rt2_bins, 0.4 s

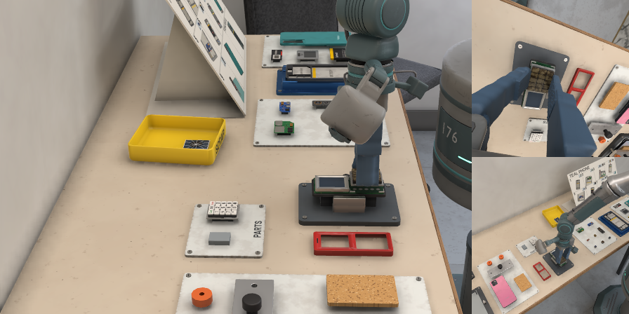R 515 215 63, 6 13 -99, 47 87 15, 35. Camera 1088 1061 652, -35 -81 -48, -91 41 -3

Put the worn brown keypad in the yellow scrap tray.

0 127 127 133 128 128 128 167
